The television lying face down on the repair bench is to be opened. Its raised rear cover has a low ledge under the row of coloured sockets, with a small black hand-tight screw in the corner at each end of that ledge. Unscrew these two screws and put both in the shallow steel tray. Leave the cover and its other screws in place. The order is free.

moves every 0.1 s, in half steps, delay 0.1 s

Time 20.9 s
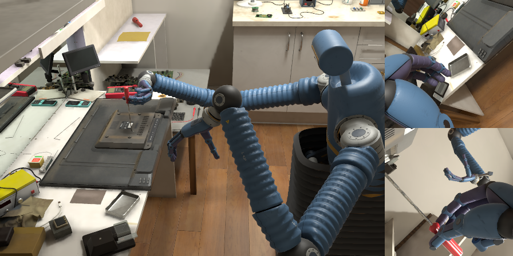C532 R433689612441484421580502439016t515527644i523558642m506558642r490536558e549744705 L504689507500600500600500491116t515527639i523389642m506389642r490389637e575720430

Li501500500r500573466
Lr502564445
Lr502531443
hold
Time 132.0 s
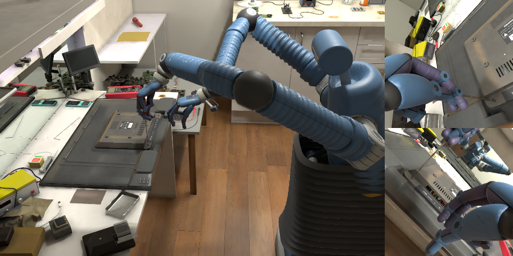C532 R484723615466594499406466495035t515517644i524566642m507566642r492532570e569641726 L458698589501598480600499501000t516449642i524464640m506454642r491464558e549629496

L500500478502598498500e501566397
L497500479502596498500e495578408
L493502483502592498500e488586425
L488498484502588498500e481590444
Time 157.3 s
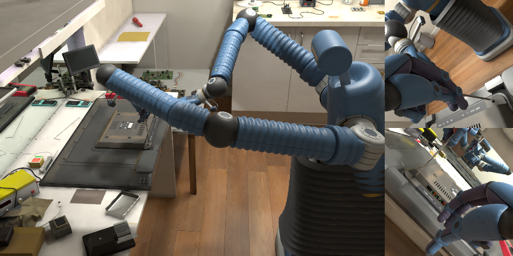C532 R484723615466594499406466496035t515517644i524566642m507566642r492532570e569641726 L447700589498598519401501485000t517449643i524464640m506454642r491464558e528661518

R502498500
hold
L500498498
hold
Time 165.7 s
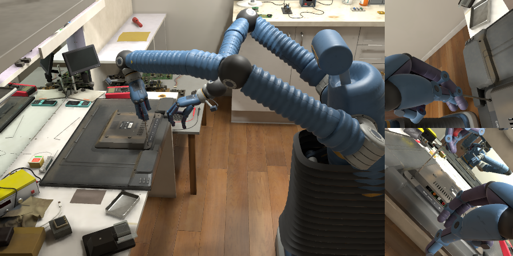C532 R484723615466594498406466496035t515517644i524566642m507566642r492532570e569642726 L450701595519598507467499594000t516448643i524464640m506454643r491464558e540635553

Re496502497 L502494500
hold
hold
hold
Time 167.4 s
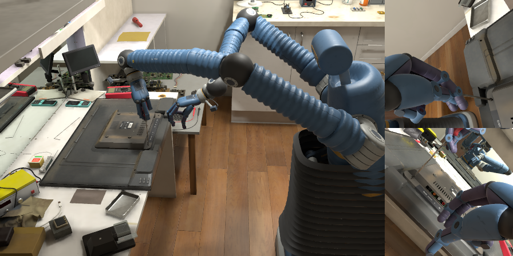C532 R484723615466594498406466496035t515517644i524566642m507566642r492532570e569641726 L451701595518598508467499595000t517448643i524464640m506454643r491464558e541633552

Lm498522487
hold
hold
L502496498
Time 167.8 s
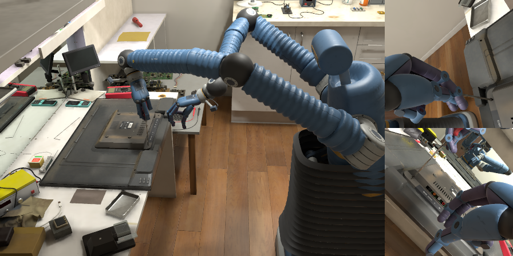C532 R484723615466594498406466496035t515517644i524566642m507566642r492532570e569641726 L451701595518598508467499595000t517448643i524464640m506454642r491464558e541633552

L500496498
L500494498
hold
L502494498
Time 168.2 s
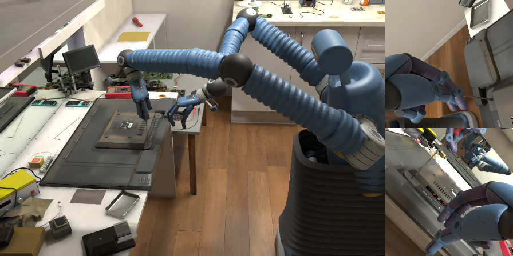C532 R484723615466594498406466496035t515517644i524566642m507566642r492532570e569641726 L451701595518598508467499594000t517448643i524464640m506454642r491464558e541634552

hold
hold
L503494496
hold
hold
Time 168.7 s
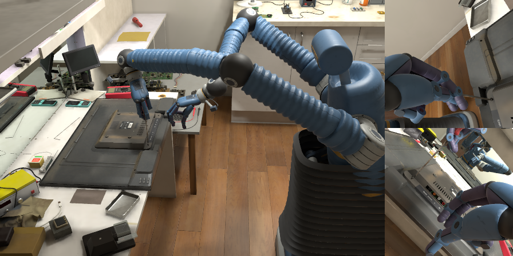C532 R484723615466594498406466496035t515517644i524566642m507566642r492532570e569641726 L451700595518598508467499594000t517448643i524464640m506454642r491464558e541633552

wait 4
L501498496
hold
hold
hold
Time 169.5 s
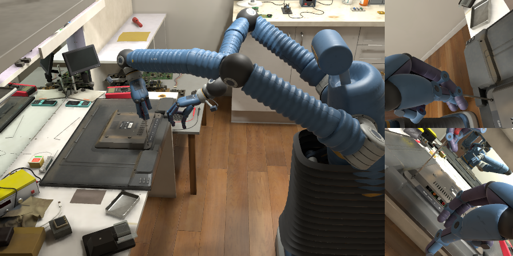C532 R484723615466594498406466496035t515517644i524566642m507566642r492532570e569641726 L451700595518598508467499594000t517448643i524464640m506454642r491464558e541634552

R502496498
Rt500495500i500506501m499495498
Rt500482501i498521503m498482484
Rt500473499i496535501m499470460
Rt500469496i495535499m501476451
Rt500474494i493522497m502491462
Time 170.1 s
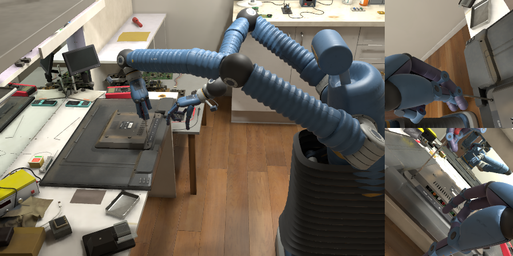C532 R484723615466594498406466496064t515490644i520602644m505535600r492532570e569641726 L451700595518598508467499594000t517448643i524464640m506454642r491464558e541634552

Rt500483495m501498485
Rm500500493 Li495508496
Lt499479491
Lm497522488
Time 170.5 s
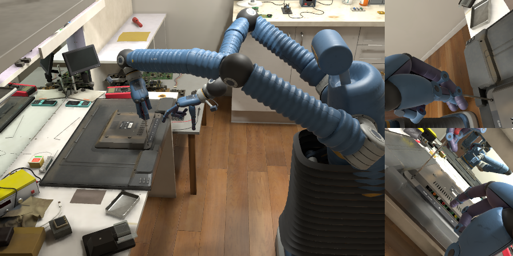C532 R484723615466594498406466496084t515474639i515611642m506534581r492532570e569641726 L451700595518598508467499594000t516449642i523463640m506454642r491464558e541634552

R501496496502498500500t500508502i500498500 L504496499
R498496489510490504500t500512503i500494500 L505492497t501476491i495510495e493512515
R497496483517482507500t499513504i500491500 L507490497500502500500e498508512
R495494481521478510500t499509503i500490500 L509490497500514500500t501475492m497522488e494508497
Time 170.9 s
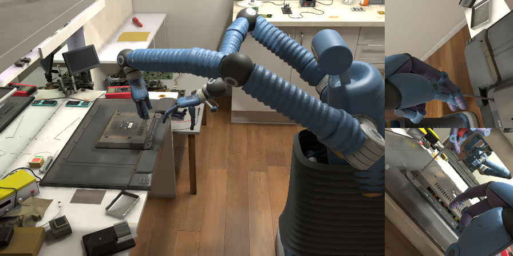C532 R484723614464593502408464487070t515485642i515605642m506534581r492532570e569640724 L451700595518598508468499595000t516451642i523462641m507454642r491464558e542633553

R495494481523476510500t500510500i500490500 L511494498500526500500i495511494e491508482
R493496481523478510500t500506498i500490500 L509496497500532500500e490510474
R493498481521478510500t500503498i500490500 L509496497500534500500t503475493i495513493e488510472
R493496481521478510500t500504500i500490500 L508498499500534500500e491512470
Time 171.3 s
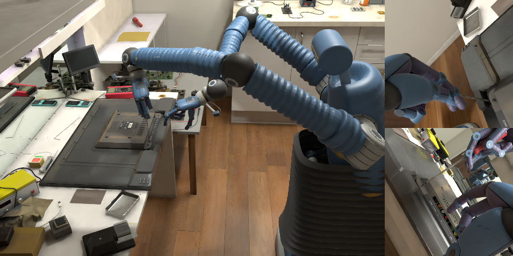C532 R482723611456589510414461467054t515494641i515591642m506534581r492532570e568637720 L453700594520598503488499599000t515450642i522461641m506454642r491464558e542631546

R495496483521476510500t500506501i500490500 L508496499500532500500e488514472
R495496483521476510500i500490500 L508498499502532500500t502478492i494511493m498523486
R495496481521478510500t500507499i500490500 L509496497502534500500
R495496481523478510500t500506501i500490500 L511496498500534502500e495502479
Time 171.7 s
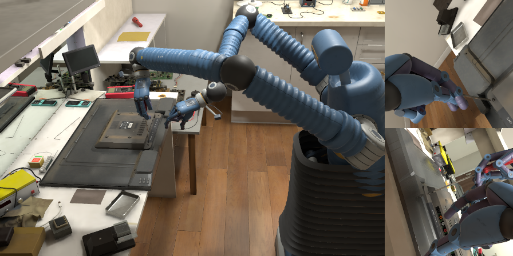C532 R480722607448584515424462447041t515500643i515577642m506534581r492532570e568634717 L454700594520598499512498599000t517449643i524464640m506454642r491464558e542630540

R495496483523478508500t500508501i500489500 L508496499500530502500e490514472
R493496483521478508500t500510501i500489500 L504498499500518500500e486520486
R493496481521476510500t500511501i500493500
R495496483521476510500t499512501i500495500
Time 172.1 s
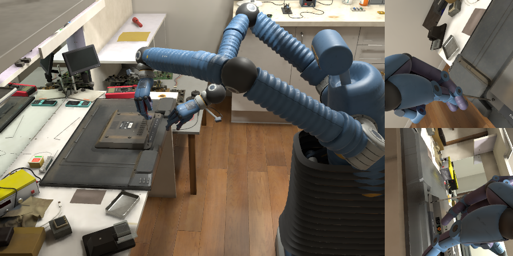C532 R478722604440578519436468430025t516510644i515564642m506535580r492532570e567631713 L455700594519598496526499596000t517450643i524464640m506454642r491464558e542630535

R494498485521478510500t499512501i500496500e488508490
R489500480521478510500t499502500i500496499m500499500e481522495
R484504477519480507500t499502500i500494498m501499497r500500498e478522488
R479506478519480507500i500499500m500499500r500500501e481512479
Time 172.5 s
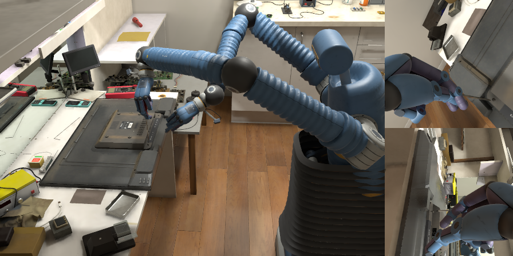C532 R475722600432571520450475417017t516516645i515559642m506535580r492532569e565632711 L455700594519598496526499597000t517450643i524464640m506454642r491464558e542630535

R479504478519480509500t499504500m500499501e484502473
R482502477519480509500t499504500
R482502477519480509500t499504500
R479504478519480507500t499504500
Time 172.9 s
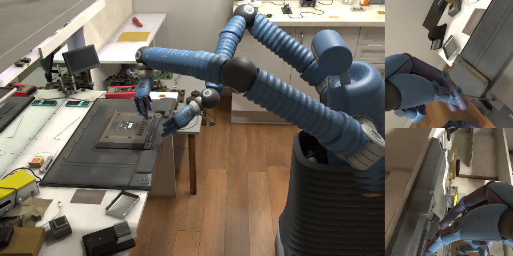C532 R470723596425564519464485408015t516518645i515560642m506536580r492532571e563631705 L455699594519598496526499597000t517450643i524464640m506454642r491464558e542630535

R479506478519480507500t499504500
R479504478519480507500t499504500
R481504481519480507500t499502500i500497499m500499500r500500499
R481502479519480509500t498503500i500495499m500499497r500500497
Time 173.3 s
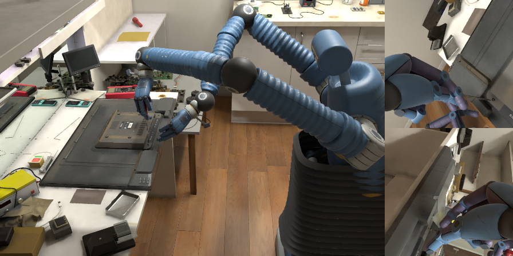C532 R465725592419557516478497402013t516520645i515560642m506536580r492532571e562629698 L455700594519598496526499597000t517450643i524464640m506454642r491464558e542630535

R483504481517482509500i499500500m500499500r500499500
R490502488510488504500t499502500i500499500r500500501
R497498495t499503500i500498499m501499498r500501498
Rt499502499i500501500m500499501r500500501
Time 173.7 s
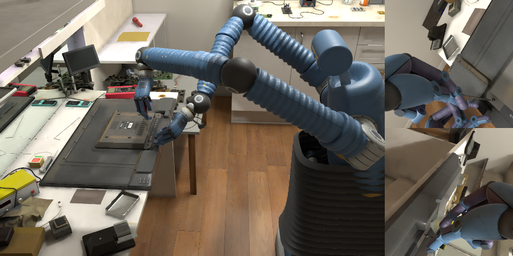C532 R462725589416553513487504401011t516521645i515558642m506536579r492532569e561628695 L455700594519598496526499597000t517450643i524464640m506454642r491464558e542630535

R502496500500500500500t499502500i500499500m500499500r499500500
Rt499503500i500498500m500499497r500500498
Rt499501500i500501501m500498501r500500501
Rm500499501
Ri500502500r500500502
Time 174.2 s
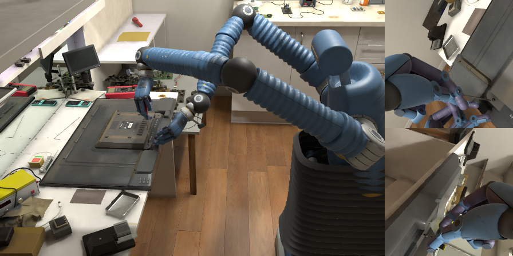C532 R462725589416553513487504401011t516522645i515559643m506535579r491531570e561628695 L455700594519598496526499597000t517450643i524464640m506454642r491464558e542630535

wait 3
Rt499501499m500499501
hold
L502496500
Rm500499501
hold
Rm500499501
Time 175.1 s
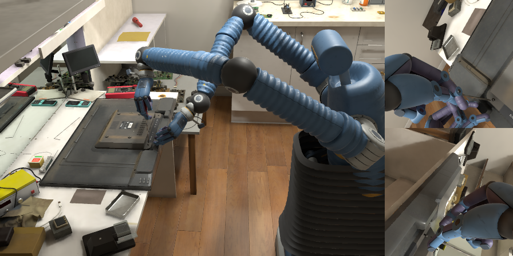C532 R462725589416553513487504401009t516524644i515560642m506535580r491532571e561628695 L455700594519598496526499597000t517450643i524464640m506454642r491464558e542630535

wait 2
R496498499
R488500500 L504498501
R480502501m500499501e486516489
R477502502e486516489
R477502502e483518491 L502496498
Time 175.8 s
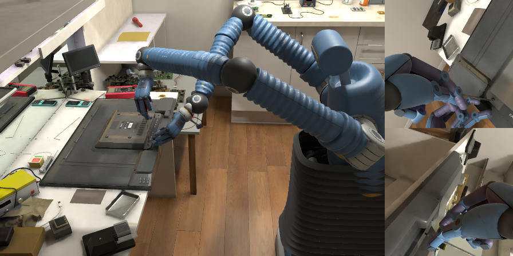C532 R459726589416553513487504401009t516524644i515560642m506535581r491532571e560629693 L455700594519598496526499597000t517450643i524464640m506454642r491464558e542631535

R478500500e483520493 L502496498
R484500501e485518493
hold
hold
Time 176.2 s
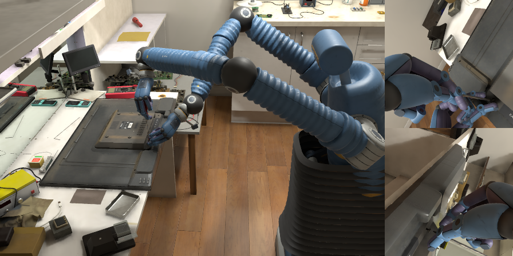C532 R455727589416553513487504401009t516524644i515560642m506535581r491532571e558631693 L455700594519598496526499597000t517450643i524464640m506454642r491464558e541630535

R502494498
Rt499498499
hold
hold
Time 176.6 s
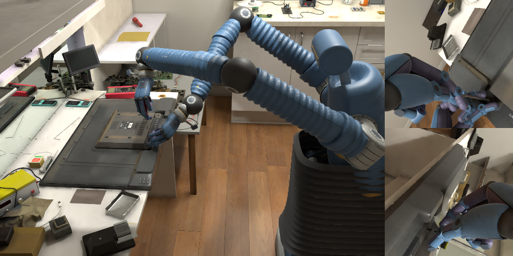C532 R454727589416553513487504401008t516524644i515560642m506535581r491532571e559631693 L455700594519598496526499597000t517450643i524464640m506454642r491464558e542630535

hold
Rm500500501
Rt499498498
R502496498
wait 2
Rm500499501
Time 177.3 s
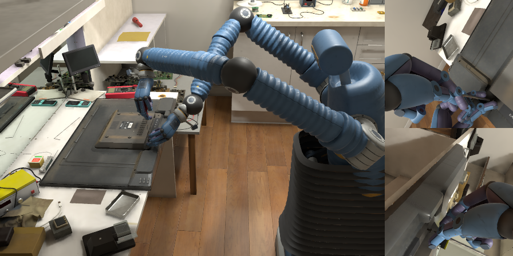C532 R454727589416553513487504401005t517528644i515560642m506535581r491532571e558631692 L455700594519598496526499597000t517450643i524464640m506454642r491464558e542630535

R500496500 L500496500
R500494502 L498498500
hold
R500496500
hold
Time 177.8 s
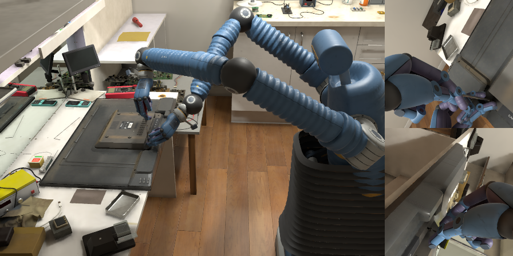C532 R454727589416553513487504401005t517528644i515560642m506535582r491532571e559631693 L454700594519598496526499597000t517450643i524464640m506454642r491464558e541631535

hold
hold
R502500498508500501500t499499498i500497500 L502498498
R502504498512500500500t499501499i500498500m500499500e495492467 L500500498
R503504496510500500500t499502499i500496499m500500497r500500497e491504480
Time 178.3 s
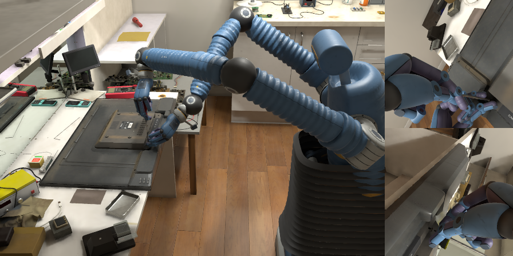C532 R454728589416552515487508401001t517531644i515558642m506535582r491532571e559629689 L454701594519598496526499597000t517450643i524464640m506454642r491464558e541631535

R500506500t498496499i499497500m500499500r500499500 L500500500
R500504502t498495499m500500501r500500501 L502500502500496500500
R502504500i500499500 L502500500500492500500
R504502499 L500500500500484500500
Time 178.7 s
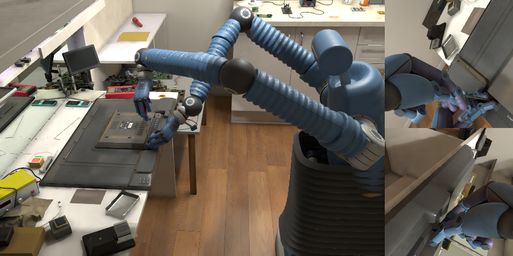C532 R454730590416552516487510401000t517531644i515556642m506535582r491531571e558630689 L454701594520598497523499597000t517450643i524464640m506454642r491464558e541632536

R502502498 L498500500500474500500
L496500499500468500500
L494500499500464500500e483534532
L494500497500462500500
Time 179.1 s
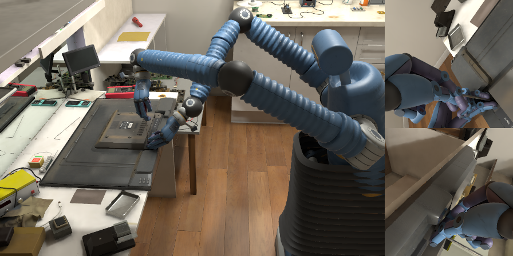C532 R454730589416552516487510401000t517531644i515556642m506535582r491532571e557631689 L453702595520598501502499600000t516450643i524464640m506454642r491464558e539635539

L496500497500462500500e491522541
L498500498500476500500
hold
hold
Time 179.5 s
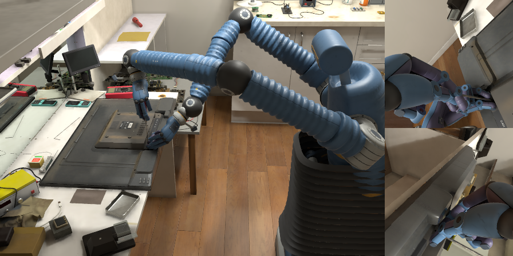C532 R454730589416552516487510401000t517531644i515556642m506535582r491532571e557631689 L452702595519598504485499599000t516450643i524464640m506454642r491464558e538636544

L502498498502496500500e495510515
Rm500500499 L502496498502492500500e498506522
Ri499500501 L502494498500492500500e496510522
L502494500500494500500e495512519
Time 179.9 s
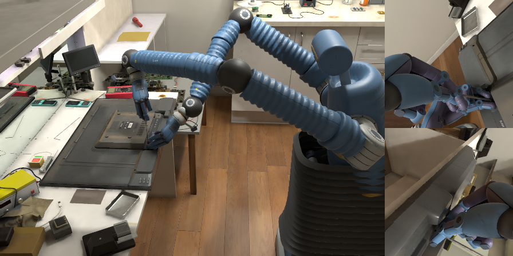C532 R454730589416552516487510401000t517531644i515556642m506535581r491532571e558631689 L452701595519598505481499598000t517450643i524464640m506454642r491464558e539635546

L502494498500494500500e495512517
L502492498500494500500e497512518
Ri500499499
hold
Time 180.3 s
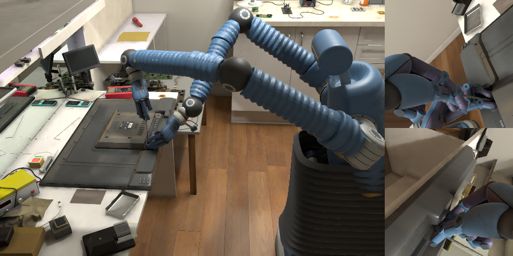C532 R454730589416552516487510401000t516531644i515556643m506535581r491532571e558631689 L452701595519598505478499597000t516450643i524464640m506454642r491464558e540635547

hold
Rt498495499
hold
Rt499503499i500497500
Rt499505498i500495500
Rt499505498
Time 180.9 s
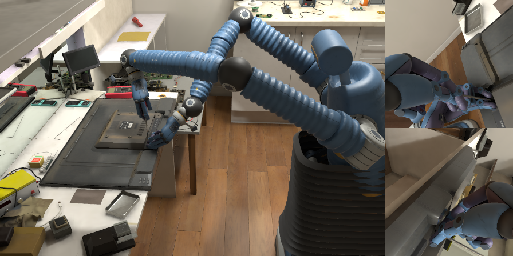C532 R454730589416552516487510401000t516533644i515554642m506535581r491532571e558631689 L452701594519598505478499597000t516450643i524464640m506454642r491464558e540635547

Rt499499499m500499500
Rt499502499i501496498m500499498r500500499
R502498498t498502500m501499496r500501497
Rt498503500r500500496
Rm500500496r500500496
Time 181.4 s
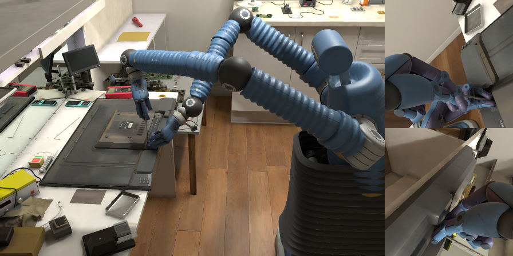C532 R454730589416552516487510401000t516534644i516552642m507535580r491532568e558631689 L452701594519598505478499597000t516450643i524464640m506454642r491464558e540635547

hold
hold
hold
Rt500504500i500498500m501500496r500501499 L502494498
L502492498
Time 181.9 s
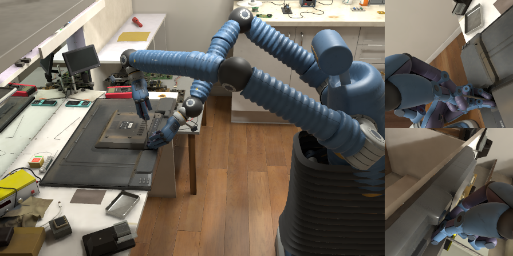C532 R454730589416552516487510401000t516534644i516552642m506536578r491532565e558631690 L452701594519598505478499597000t516450643i524464640m506454642r491464558e540635547

hold
L502492500
L502492500e495512515
L502490498e497508516
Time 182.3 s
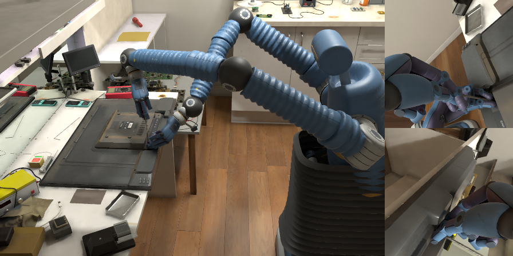C532 R454730589416552516487510401000t517535644i515553643m507536578r491533565e558631690 L451700595519598505478499597000t516450643i524464640m506454642r491464558e540634548

L504486499e499506516
L502482498e499508518
L502482498e499508520
L502484500
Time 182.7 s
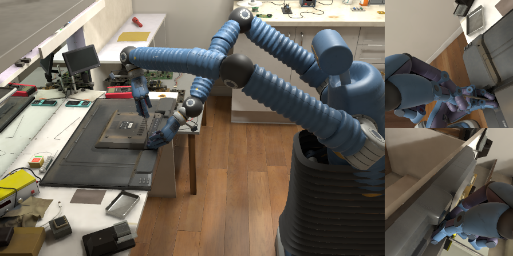C532 R454730589416552516487510401000t517535644i515553643m507536578r491533564e558631690 L452697594519598505478499597000t516450643i524464640m506454642r491464558e541632550

hold
L502496498
hold
hold
R500496498 L502488498
